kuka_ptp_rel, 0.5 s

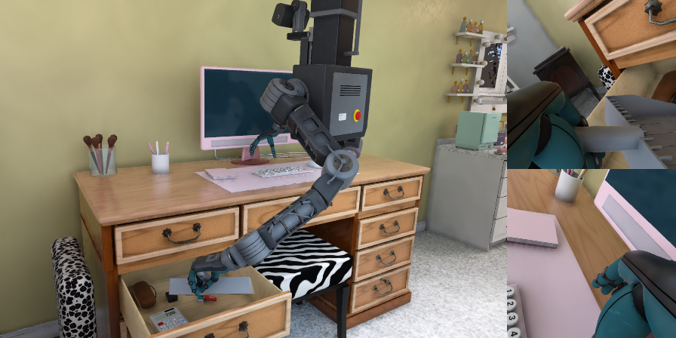R joints 11 38 -22 129 42 -78 16, 440 -140 908, -4 12 -99, 86 51 3, 96, tips 15 -12 123, 21 106 124, 4 106 125, -13 107 122. L joints -54 -3 56 90 115 -34 -84, 11 614 666, 27 12 -96, -79 -54 -29, 0, tips 14 -39 122, 20 -45 124, 5 -46 123, -12 -43 119. Torso joints 416. Base. Camera -759 1232 1250, 66 -72 -22, -73 -68 3

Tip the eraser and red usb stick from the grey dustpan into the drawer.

R: PTP_REL {A1 -0.08, A2 -0.01, A3 -0.04, A4 -0.05, A5 -0.07, A6 0.12, A7 -0.03}
L: PTP_REL {A1 -6.65, A2 1.98, A3 0.93, A4 3.74, A5 6.10, A6 -2.58, A7 5.00}
